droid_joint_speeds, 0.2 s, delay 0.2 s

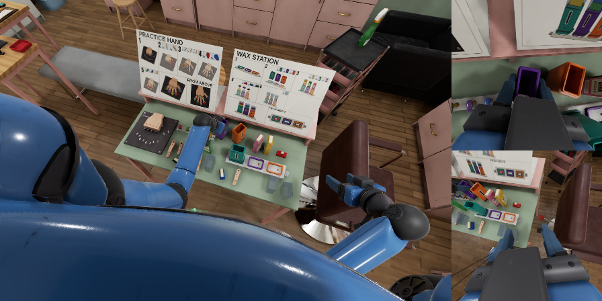R joints 32 -16 144 33 -99 -41, 395 -271 300, 62 25 -75, 38 -93 0, 60. L joints 4 8 82 13 -57 -23, 611 208 90, 57 -15 -81, -26 -97 0, 46. Torso joints 796. Base. Camera 91 20 902, 43 14 -89, 31 -95 0

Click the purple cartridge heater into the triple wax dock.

[-0.01, 0.01, -0.01, -0.01, 0.00, 0.01, 0.37, 0.04, 0.09, 0.67, 0.21, -0.86, -0.30, 0.62, 0.000, 0.000, 0.000, 0.00]
